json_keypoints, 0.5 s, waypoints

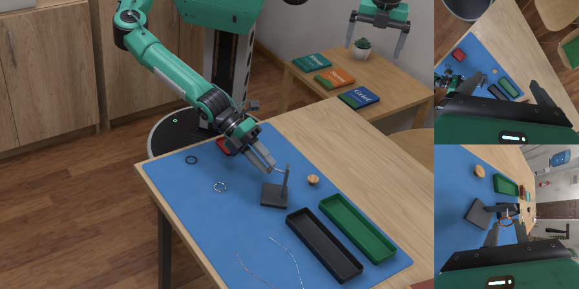R 719 327 109, 34 82 -45, 24 39 89, 34. L 491 512 373, 0 0 -100, 0 100 0, 110. Camera 1749 441 1039, -74 -18 -65, -29 95 7
{"right": {"points": [678.0, 228.7, 163.1, 713.0, 316.8, 84.8, 725.6, 337.9, 132.6]}, "left": {"points": [491.0, 511.7, 492.5, 490.7, 576.6, 372.5, 490.8, 446.6, 372.6]}}

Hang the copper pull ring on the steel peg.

{"right": {"points": [678.2, 253.4, 151.1, 717.3, 348.0, 87.7, 721.9, 355.9, 105.5]}, "left": {"points": [490.9, 512.0, 492.4, 490.8, 577.0, 372.3, 490.8, 447.0, 372.4]}}
